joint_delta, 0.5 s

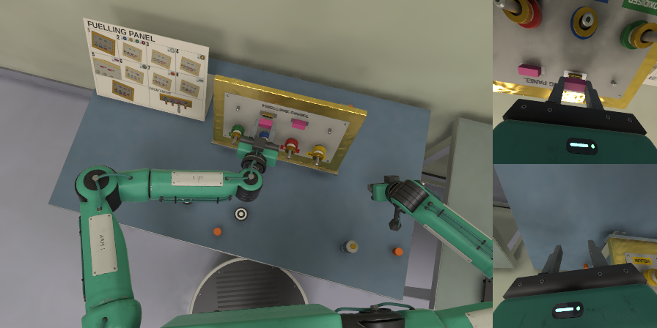R joints -1 82 -23 124 54 -61 44, 447 -442 148, 32 -1 -95, 0 100 -1, 51. L joints 74 16 -100 106 -4 -72 94, 633 -91 273, 90 -32 -30, 33 94 0, 38. Torso joints 809. Base. Camera 239 -5 1324, 26 -2 -97, -8 -100 0

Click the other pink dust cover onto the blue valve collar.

R500500500499500500499500 L495488506459499530497490 B500500500
